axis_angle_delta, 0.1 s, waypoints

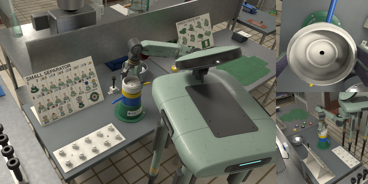R 517 176 230, 0 0 -100, 79 62 0, 114. Base. Camera -557 498 1130, 72 -24 -65, -26 -96 8

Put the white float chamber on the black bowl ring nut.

position: 0.0 0.0 -0.6; rotation: -0.78 0.58 0.24 0.2; gripper: 10.8
base: 0.0 0.0 0.0
